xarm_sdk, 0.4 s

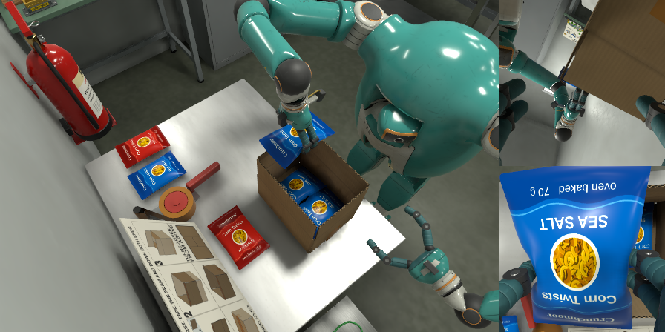R 391 -95 272, -15 -1 -99, -1 100 -1, 74, tips 0 -51 146, 12 40 147, -12 41 147. L 331 217 179, 2 -100 2, 90 1 -44, 106, tips 0 62 145, 12 -61 147, -12 -61 147. Base. Camera 761 280 987, -26 -45 -86, -82 57 -4
right.set_servo_cartesian([390.7, -94.9, 271.7, -179.3, -8.4, -179.4])
right.set_gripper_position(499)
right.move_thumb(0.0, -50.5, 145.6)
right.move_index(11.5, 40.3, 146.9)
right.move_middle(-11.5, 40.9, 146.8)
left.set_servo_cartesian([331.5, 217.2, 179.4, -87.8, 64.2, -177.0])
left.set_gripper_position(716)
left.move_thumb(0.0, 62.1, 145.1)
left.move_index(11.5, -61.2, 146.8)
left.move_middle(-11.5, -61.1, 146.9)
base.move(0.0, 0.0, 0.0)

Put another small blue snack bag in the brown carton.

right.set_servo_cartesian([401.3, 8.1, 253.2, -179.8, -9.5, -178.4])
right.set_gripper_position(474)
right.move_thumb(0.0, -48.8, 145.7)
right.move_index(11.5, 39.2, 146.8)
right.move_middle(-11.5, 39.4, 146.8)
left.set_servo_cartesian([331.2, 217.1, 179.3, -87.9, 64.1, -177.0])
left.set_gripper_position(719)
left.move_thumb(0.0, 62.3, 145.1)
left.move_index(11.5, -61.5, 146.9)
left.move_middle(-11.5, -61.5, 146.8)
